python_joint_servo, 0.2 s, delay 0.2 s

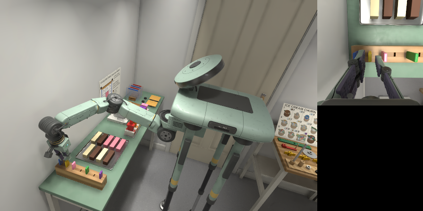R joints -2 109 -91 74 -75 106 -15, 684 337 148, 0 -21 -98, -100 -2 0, 22. Torso joints 619. Base. Camera 139 878 947, 16 -83 -53, -95 -27 14
arm.servo_j([-0.038, 1.900, -1.594, 1.284, -1.304, 1.844, -0.266])
arm.gripper.move(0.022)
torso.move(0.619)
base.move(0.000, 0.000, 0.000)

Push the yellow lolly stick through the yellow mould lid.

arm.servo_j([-0.035, 1.878, -1.608, 1.300, -1.319, 1.820, -0.257])
